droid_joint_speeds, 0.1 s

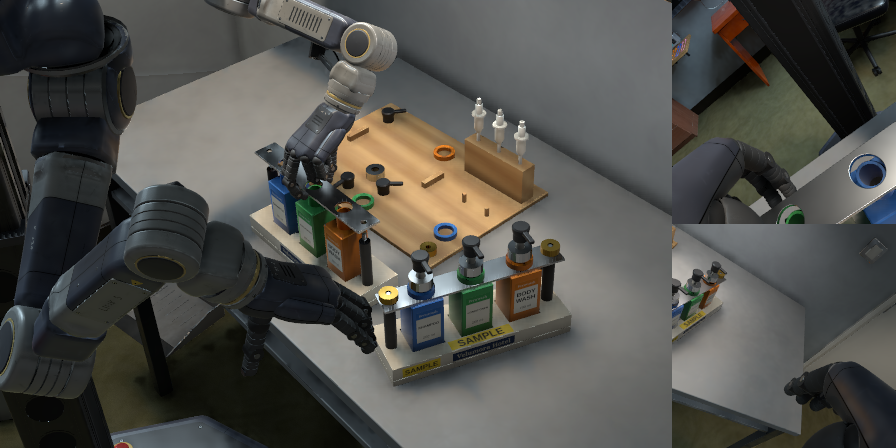R joints 107 57 -40 99 81 -108 -35, 271 -522 384, 0 0 -100, 98 20 0, 96, tips 15 -12 123, 21 106 124, 4 106 125, -13 107 122, -28 104 102. L joints 25 58 -87 77 94 -94 -102, 364 50 163, 0 1 -100, 90 43 0, 37, tips 15 -20 125, 23 -72 126, 6 -72 125, -10 -43 56, -22 -41 51. Torso joints 704. Base. Camera 212 -1287 1160, 10 77 -63, 98 -19 -7

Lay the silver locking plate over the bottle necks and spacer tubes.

[0.00, 0.00, 0.00, 0.00, 0.00, 0.00, 0.00, 0.00, 0.000, 0.000, 0.000, 0.000, 0.000, 0.000, 0.000, 0.000, 0.000, 0.000, 0.000, 0.000, 0.000, 0.000, 0.000, 0.00, -0.06, -0.03, -0.10, -0.06, 0.04, -0.10, 0.76, 0.000, 0.000, 0.000, 0.000, 0.000, 0.000, 0.000, 0.000, 0.000, 0.000, 0.000, 0.000, 0.000, 0.000, 0.000, 0.000, 0.000, 0.000, 0.00]
